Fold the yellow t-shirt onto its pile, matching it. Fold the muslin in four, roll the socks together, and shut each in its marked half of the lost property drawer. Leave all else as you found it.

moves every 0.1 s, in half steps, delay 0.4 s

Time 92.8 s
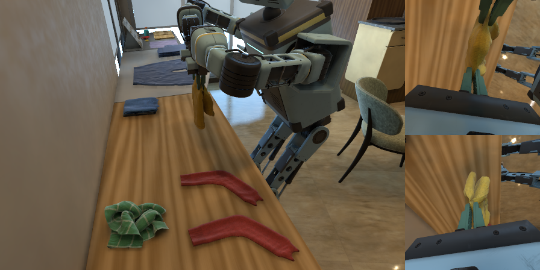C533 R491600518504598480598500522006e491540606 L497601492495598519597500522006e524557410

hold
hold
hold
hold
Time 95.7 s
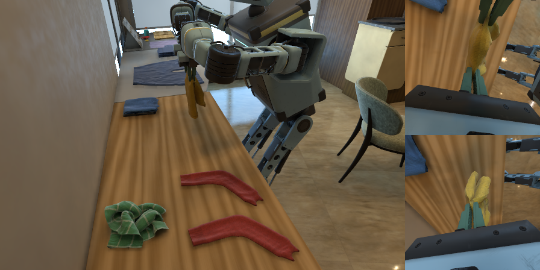C533 R479600547504598480598500522006e478540635 L485601521495598519597500523006e513557439

B506463501
B506464501
B506466501
B505469501
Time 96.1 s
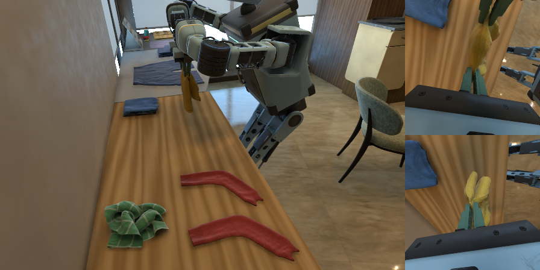C533 R474600560504598480597500522006e473540646 L480601534495598519597500523006e508557450

B505471501
B504473500
B504476500
B504480501
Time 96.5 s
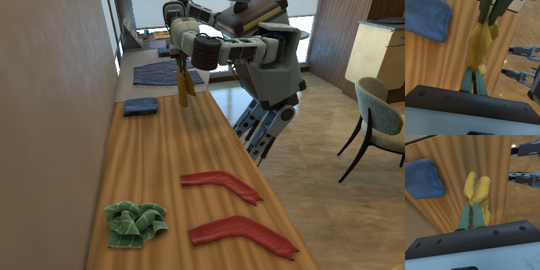C533 R468600575505598480597500523006e467540661 L474601549495598519597500523006e503557465

L499500498502498499500 B503484501
B502488500
L501498497500500500500 B501492500
L502498499 B501495500
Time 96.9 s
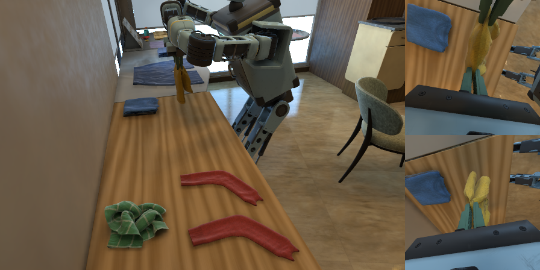C533 R463600586505598480597500523006e462540674 L469601560495598519597500524006e497557478

hold
hold
hold
hold
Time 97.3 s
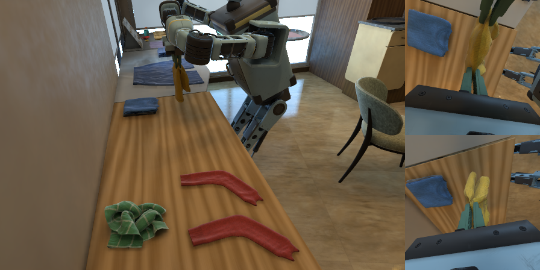C533 R462600590505598480597500523006e460540677 L468601563495598520597500524006e496558481

hold
hold
hold
hold
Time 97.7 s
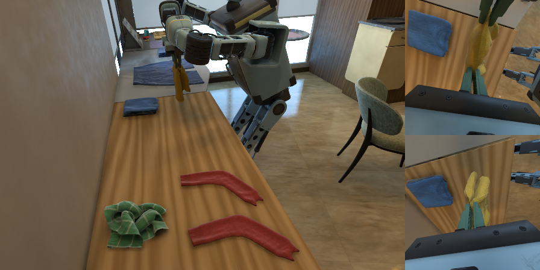C533 R462600589505598480597500523006e460540678 L468601563495598520597500524006e496557481

hold
hold
hold
hold
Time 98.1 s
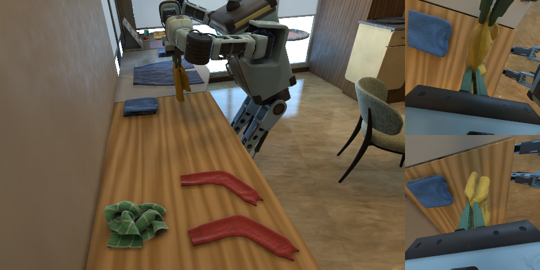C533 R461600590505598480597500523006e460540678 L468601564495598520597500524006e496557481

hold
hold
hold
hold
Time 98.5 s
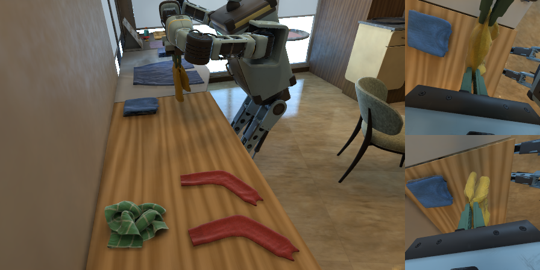C533 R461600590505598480597500523006e460540678 L468601564495598520597500524006e496557481

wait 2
R489500500 L489500500
R478500500499500503500 L476500499499500503500
R465500499499502503500 L463500498500502504500
R456500498499502503500 L452498497500502504500
R451500496498502505500 L447498495500502504500
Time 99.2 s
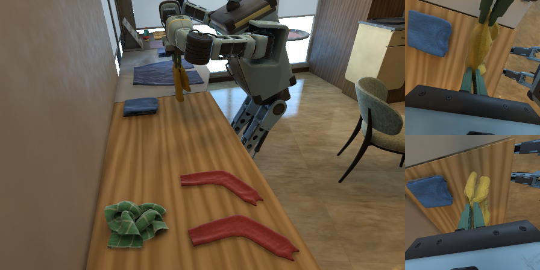C533 R461600590505598480597500523006e460540678 L467601564495598520597500524006e496557482

R448502494498502505500 L446500493500502504500
R448502494498502505500e497502493 L448500493498502507500
R450502494498502507500 L448500493498502507500
R450502494498502507500 L448502493498500507500
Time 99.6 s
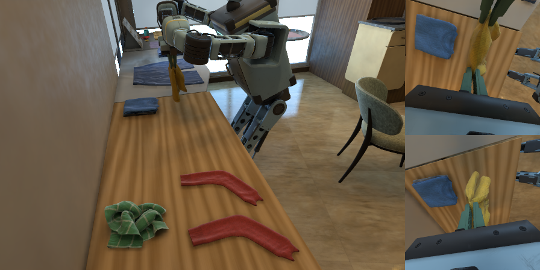C533 R453600589502598480598502522006e459542677 L459600563493598519597503523006e494558484

R451506491500502504504 L449506490498500507500
R450510487498502505500 L450510487
R451516485498502507500 L451514485498502507500
R454522486498504507500e493506481 L456522485497502510500
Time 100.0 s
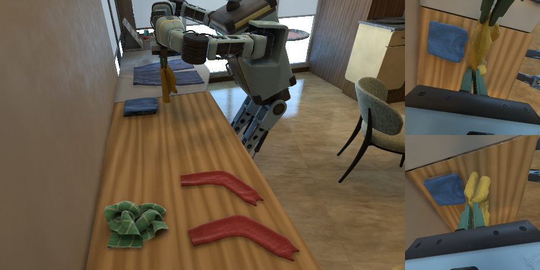C533 R442600588498598478598507520006e458543675 L447600562489598519597507521006e492559487

R456526487497504510500 L458528486497500510500
R466534490497502510500 L466536490497500510500
R473542496498500512500 L472542494498500512500
R466538496496502512500 L465536494499498513500
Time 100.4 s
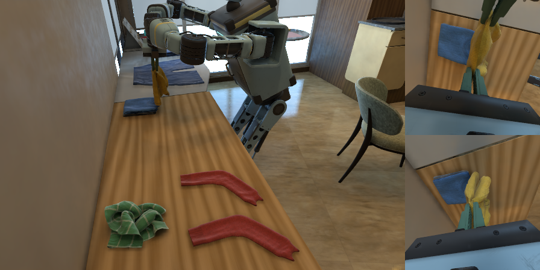C533 R431603585494597477598510519006e456545671 L436603559485597518597512520006e491561489

R458528493496502512500 L458524493498498512504
R451516491498502512500 L451518491497498510500
R451512491499500509500e495508483 L451512489497498510500
R458508493498500507500e496506484 L460508492498500507500
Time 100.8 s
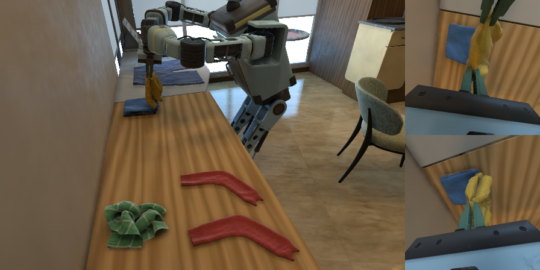C533 R424611583487596476597518517006e455550670 L429611557477596516596519520006e490565489

R470504495e497504488 L472504494498500505500
R484502498 L484502498
R496502500499500503500 L496500500
hold
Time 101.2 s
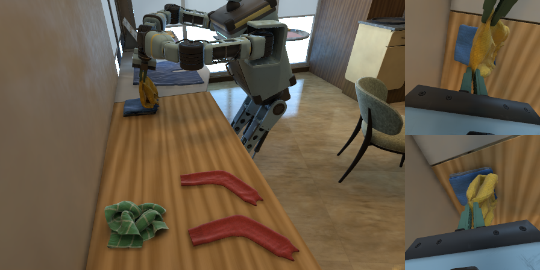C533 R414615581480594474596525516006e454552666 L418615555470594514594526521006e488566493

hold
R500498500
hold
hold
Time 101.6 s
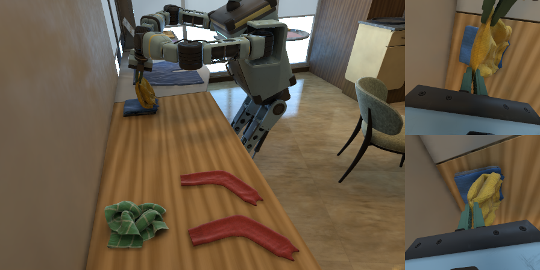C533 R411615581478594474595527516006e454552666 L416615554469594514594528521006e488567494

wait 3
R496508500 L494506500501500502500
R488516498501502502500 L488514498500500504500
R481524497500502504500 L481526497498500505500
R477528496498500507500 L477530496498500507500
R475532497498500507500 L475532497500500506500
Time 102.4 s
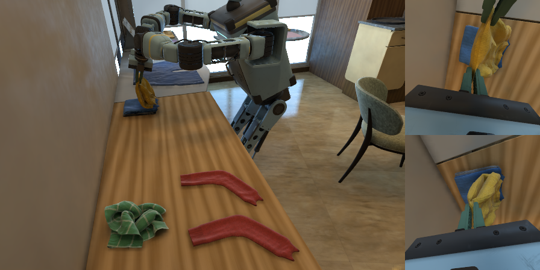C533 R411615581478594474595527516006e454552666 L416615554469594514594528521006e488567494

R475532497498502507500 L474532495498500507500
R474532495498502507500 L474532495498500507500
R474532495 L474532495
R475532497500500504500e496516484 L475532497500498504500
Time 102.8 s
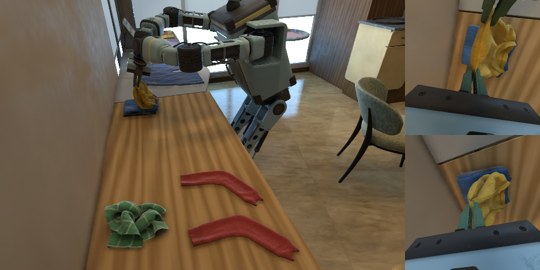C533 R407621580475593473594530515006e453555664 L411621554465593513593532521006e487569495

R475532497500500504500e498512484 L474532495
R474532495500500504500e498520484 L476532494500500504500
R474530495498500505500e497524486 L476530494498500505500
R477536496e499522486 L476534494498500505500
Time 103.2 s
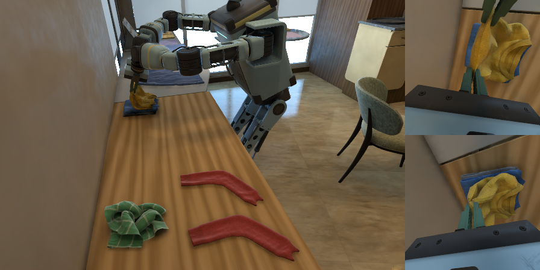C533 R400629579471592473593534514006e452561661 L405629553461591512591536521006e486574498

R477532496500500504500e498522484 L477532496500500504500
R477532496500502504500e500524483 L477532496500500504500
R479536495 L478536494
R477530496499500503500 L477530496
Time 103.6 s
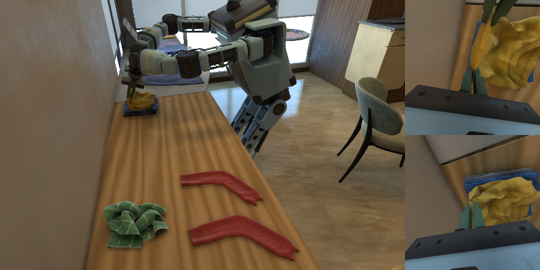C533 R395636578468591472592536514006e451565657 L400636552459590512590538521006e485578502

R482538498499500503500 L481536497499498503500
R484528498 L484528498
R488520498501500502500 L490520497
R495510498501500502500 L496510500
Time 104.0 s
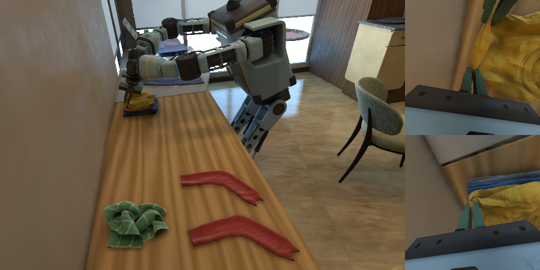C533 R391642577466590472592538513006e451569654 L395642551457590511589540521006e484581505

R500504500
hold
hold
hold
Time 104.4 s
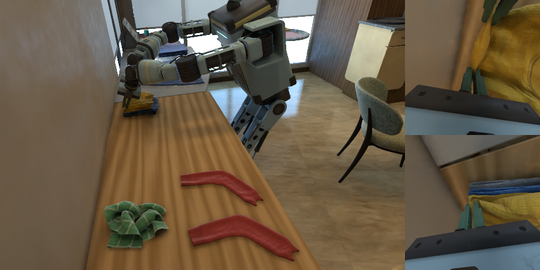C533 R388648577465589472591539513006e452575650 L392648550456589511589541521006e484585510

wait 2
R500500500500500500518 L499502498500500500518
hold
L500500500
hold
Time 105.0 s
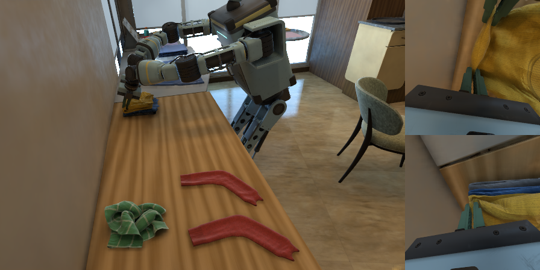C533 R388648577465589472591540513006e452575651 L392648550456589511589541521006e484585510

hold
hold
hold
hold
hold
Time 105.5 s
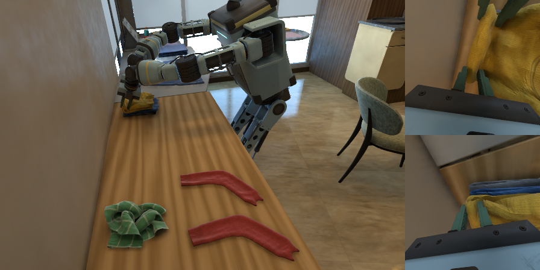C533 R388648577465589472591540513024e452575651 L392648550456589511589541521024e484585510

R495486498 L498486501
R493470498501498497500 L496468500501500497500
R496446501500498496500 L497446497500500496500
R501434504500502494500e497462508 L503432497500504496500
R504438505501510491500e499460503 L507440497496512495500
R507454506499520487500 L512456493491520493500
R509462507499526486500 L516462492491526493500
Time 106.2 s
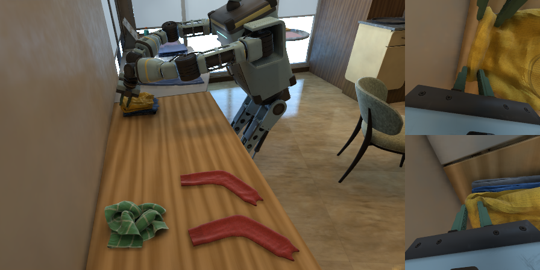C533 R387642577467590472592538514024e451572651 L392641550458590511589540522024e483582510

R515464511499528486500 L523462489491528493500
R522460513499528486500 L529460486489528494500
R527458515499528486500 L535458486487528494500
R529458514499528486500 L539460485489528494500
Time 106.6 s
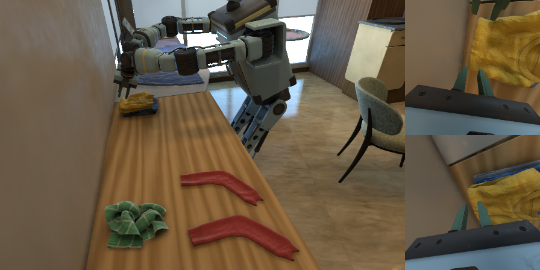C533 R388631578471592474595531504024e451566651 L394631549462592512592537510024e483577508

R533460513499528486500e503468514 L543460483488528492500
R532460511499528486500e506466515 L542460481488528492500
R532462511499528486500e505472513 L542462481489528494500
R529468508499528487500e505474507 L537468485491530493500
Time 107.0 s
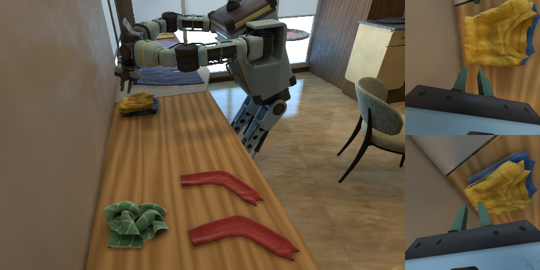C533 R393623581476595479596521483024e451561654 L401622546469594511594533487024e484571503

R524474506500528489500 L530474488493530494500
R521480505503530490500 L526480490493530494500
R521480505503530490500 L525480488493530494500
R523478504503530492500 L528478489493530494500
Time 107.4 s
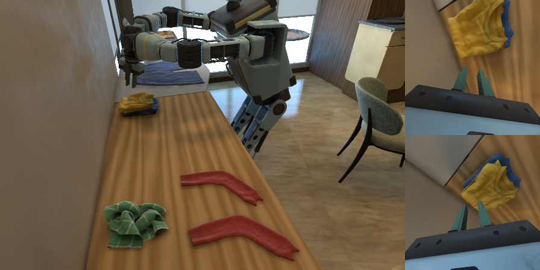C533 R401613583482597483591510460024e453552657 L411613542476597509589525462024e487565495

R525480503503530492500 L530480488493528494500
R527480502503530492500 L528480489493530494500
R525480503502530493500 L529482486493530494500
R527480504502530493500 L531480486493530494500e511482485
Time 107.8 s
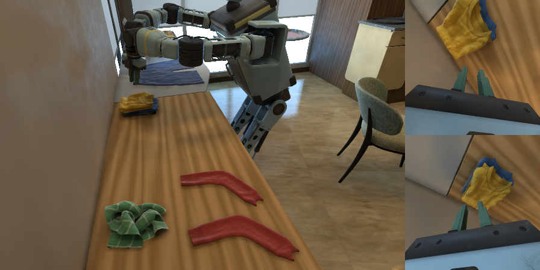C533 R406609585485598488580505441024e454549657 L417609539483598509579519441024e489562491

R527480504503530492500 L532480488493530494500e508482488
R529480504503530490500 L532480488493530494500e508488488
R529484504503530490500 L532484488495530493500e508488488
R529480502503530492500 L532482488493530494500e510486487
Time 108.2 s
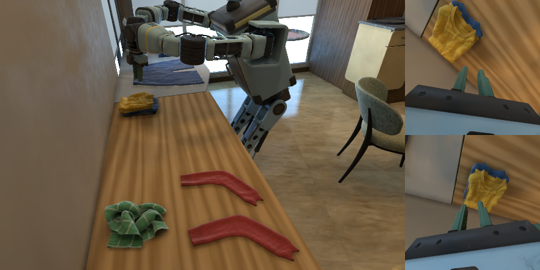C533 R411604585489599493565502424024e454545657 L423604537489599507564513424024e491559488

R531482503503530492500e507478495 L535482486493530494500
R533484502503530492500e508478499 L535482486493530494500
R531482503503528492500 L535482484493528494500
R525484503502524493500 L528486489496522495500
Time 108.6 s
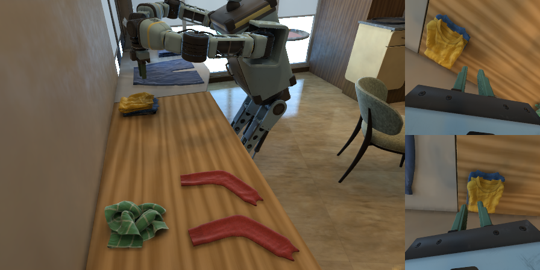C533 R418600586494600497546500411024e456541657 L430600534494600505545507411024e494556485

R518492502500518496500 L520492492497516497500
R511496500 L511494496497510497500
hold
hold
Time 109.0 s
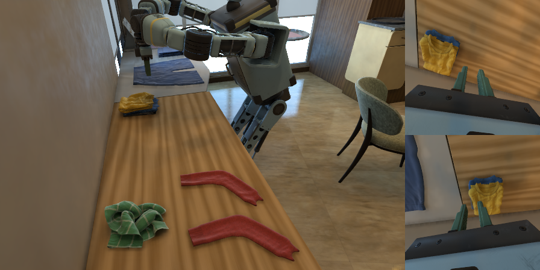C533 R424596587499600500526500404024e457537657 L437597531499600501526502404024e496554482

hold
hold
B500502500
B500504500
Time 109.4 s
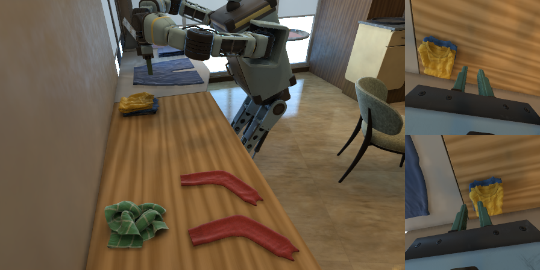C533 R426596587500600500523500403024e457537657 L439596531500600500522500402024e496554481

R499500498 B500506500
B500508500
B500510500
B500512500
B500514500
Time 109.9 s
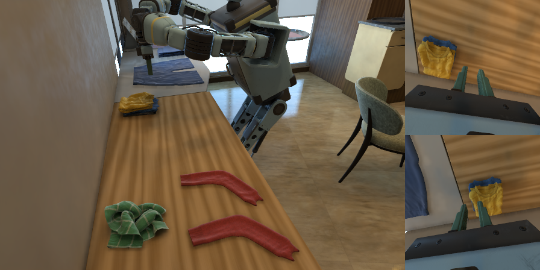C533 R426596585500600500523500403024e458537656 L439596529500600500522500402024e497554480

B499515500
B499517500
L500500500 B500519500
B500521500
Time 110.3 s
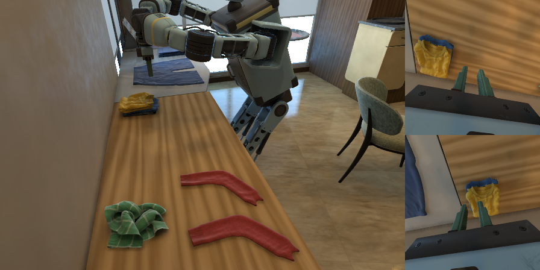C533 R427596581500600500523500403024e458537652 L440596525500600500522500403024e497554477

B500523500
B500524500
B500526500
B499528500
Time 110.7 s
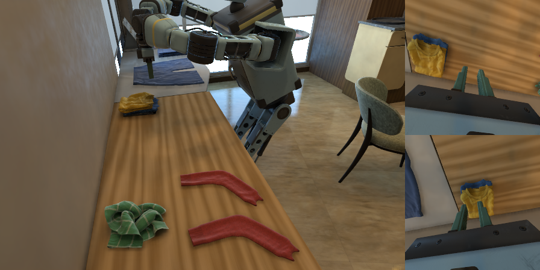C533 R429596572500600500523500403024e461537643 L442596516500600500522500403024e500554467

B499529500
B499530501
B500531501
B500532500
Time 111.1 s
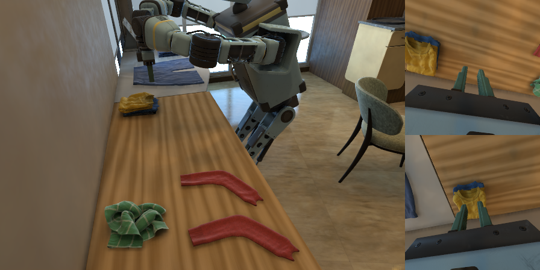C533 R432596561500600500523500403024e463537632 L445596505500600500522500403024e502554456

B500534500
B499536500
B499536500
B500537500
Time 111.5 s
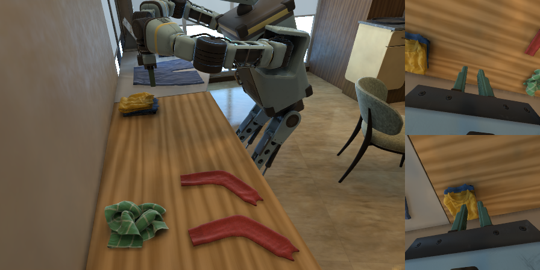C533 R435596548500600500523500403024e467537619 L448596492500600500522500403024e506554443

B500537500
B499538500
B499539500
B500540500
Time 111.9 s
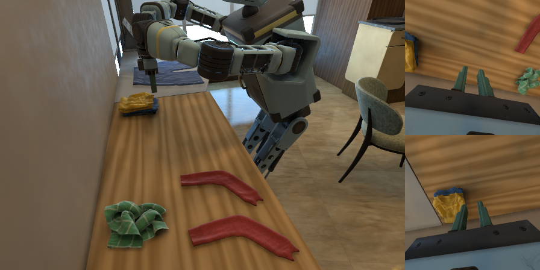C533 R439596533499600500523500403024e470537603 L452596477500600500522500403024e510554428

B500540500
B499540500
B499540500
B499541500
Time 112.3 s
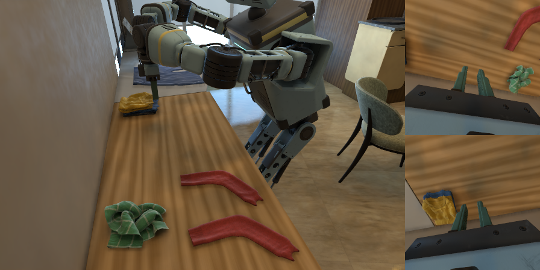C533 R443596516500600500523500403024e474537587 L456596460500600500522500403024e514554411

B499540501
B500541501
B500541500
B500540500
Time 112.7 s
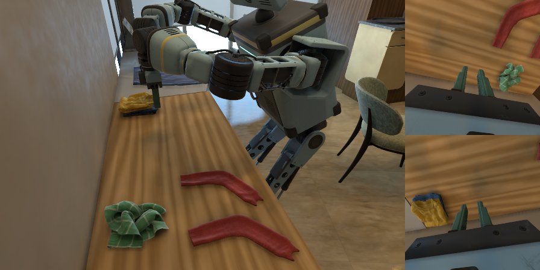C533 R447596499500600500523500403024e479537569 L460596443500600500522500403024e518554394

B499539500
B499540500
B499539500
B500538500
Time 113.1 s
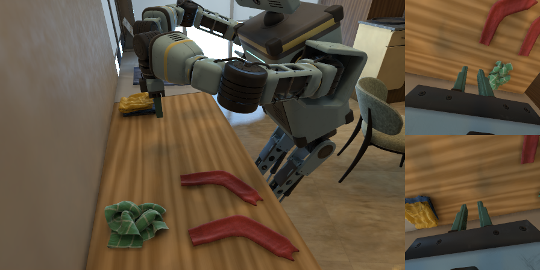C533 R451596481500600500523500403024e483537552 L464596425500600500523500403024e522554377

B500537500
B500537500
B499536500
B499535500
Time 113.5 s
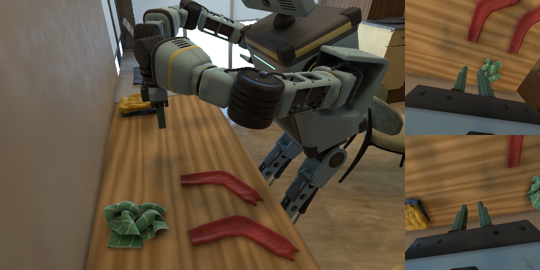C533 R455596467500600500523500403024e486537540 L468596411500600500523500403024e526554364

B499534500
B500532500
B500530500
B500530500
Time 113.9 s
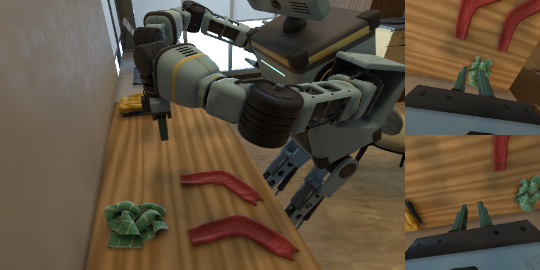C533 R459596450500600500523500403024e491537520 L473596394500600500523500403024e530554345

B499529501
B499527501
B500525500
B500523500
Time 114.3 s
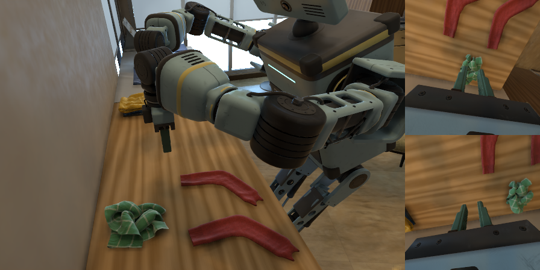C533 R462596437500600500523500403024e494537507 L476596381500600500523500403024e533554332

B500522500
B500521500
B500519500
B499516500
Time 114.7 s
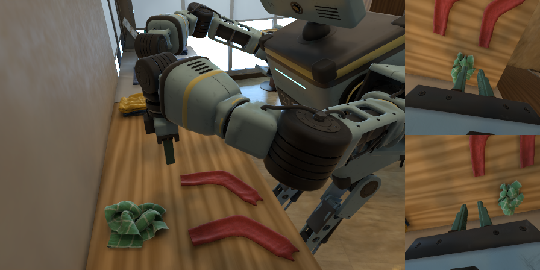C533 R465596427499600500523500403024e496537499 L478596371500600500523500403024e536554323

B499514500
B500513500
B500511500
B500509500
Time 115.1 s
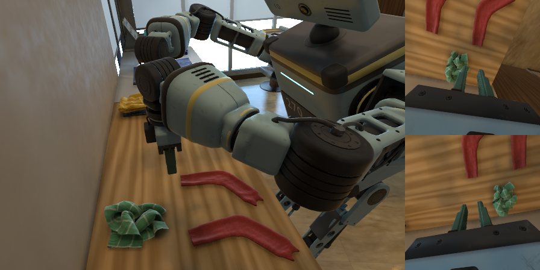C533 R467596417500600500523500403024e499537488 L481596361500600500523500403024e538554313

B500507500
B500505500
B500503500
hold
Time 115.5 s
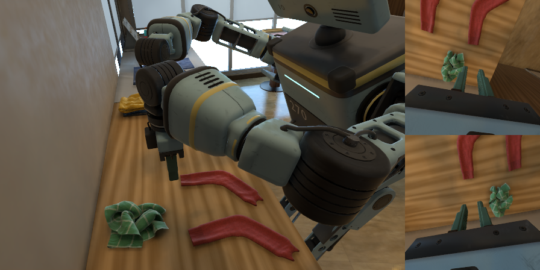C533 R468596412500600500523500403024e500537483 L482596356500600500523500403024e540554308

hold
hold
R499508498498492501508 L498508501502492499500
R500516494496484501500 L497516499504484499500
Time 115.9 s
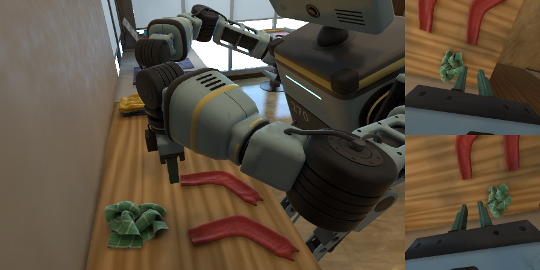C533 R469596411500600500523500403024e500537482 L482596355500600500523500403024e540554307

R499526492494476500500 L496526500506476500500
R496532491492470501500 L494532500508470499500
R496534489490466502500 L493536503510466498500
R497534486490466502500 L493534503510466498500
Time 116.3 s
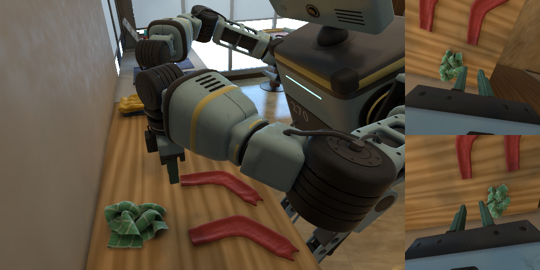C533 R469598411499600499529499404032e500538482 L482598355500600501528501404024e540555306

R497534488492466501500 L493534503510466498500
R497534488490466502500e493524505 L493534503510466498500
R495534487490468502500e494522502 L493534503508466499500
R497534486492468501500 L493532505508466499500
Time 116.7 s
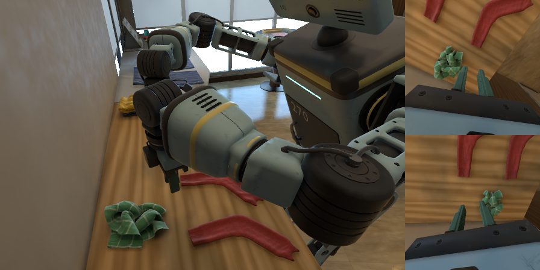C533 R468605408499600492551493414032e498544484 L480605356500600508551507414024e540560305

R497534486491466504500 L491532506510466498500
R497536486490466502500 L491536506510466498500
R495532487490466502500 L490534506508466499500
R494532485491466504500 L490532506509466496500
